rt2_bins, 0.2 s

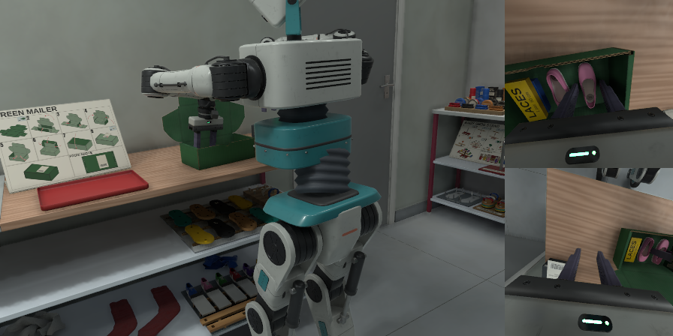R 516 -236 1032, 5 0 -100, 1 100 0, 40. L 534 84 873, 14 9 -99, 0 100 9, 52. Base. Camera -816 770 1253, 80 -54 -28, -57 -82 -6

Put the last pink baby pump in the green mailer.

0 128 128 128 128 128 128 175 128 128 128 128 128 128 151 128 128 128
